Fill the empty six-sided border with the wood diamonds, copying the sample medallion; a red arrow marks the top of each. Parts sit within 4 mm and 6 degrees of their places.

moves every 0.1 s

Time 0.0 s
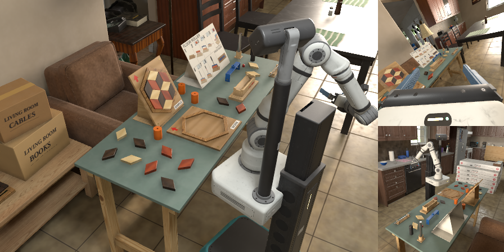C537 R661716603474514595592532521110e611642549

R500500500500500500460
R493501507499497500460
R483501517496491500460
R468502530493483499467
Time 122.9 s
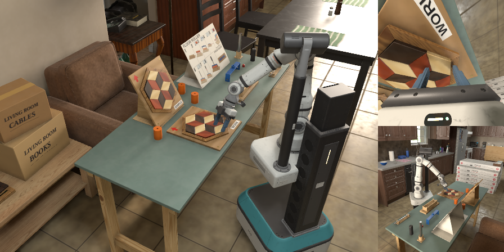C537 R537790631465591479551500414058e632681638

R500493500
R500484500500500500540
R503470500500500500540
R507458500500500500540
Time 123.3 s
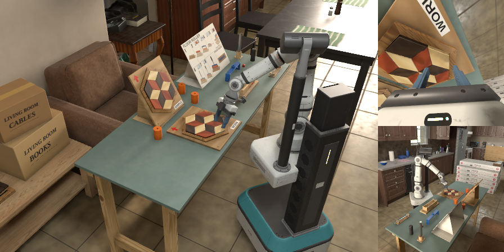C537 R538782631465591479551500414064e636681637

R517447501500500500540
R526444501500500500540
R531455501500500500532
R531471501
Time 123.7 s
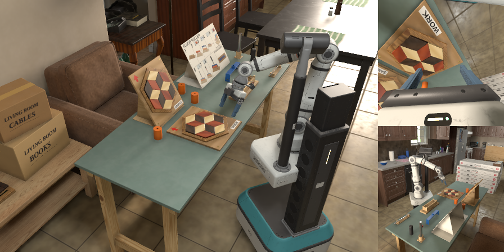C537 R549762632465591479551501414100e656682635

R525487501
R518495500
R508499500
hold
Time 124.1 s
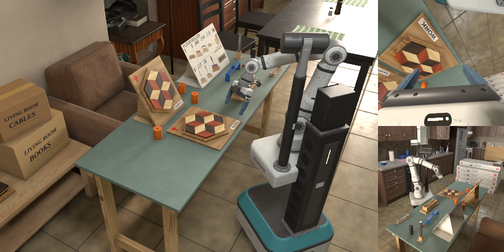C537 R555760632465591479551500414110e665684634

hold
hold
hold
hold
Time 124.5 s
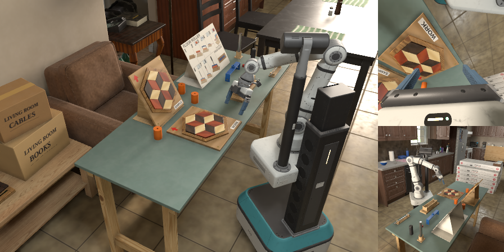C537 R555760632465591479551500414110e665684634

hold
hold
hold
hold
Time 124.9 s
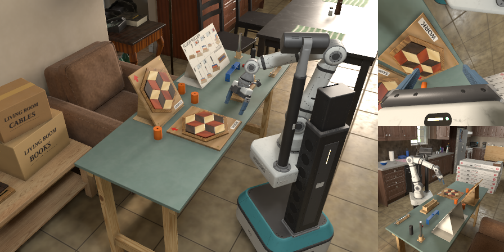C537 R555760632465591479551500414110e664684634

done
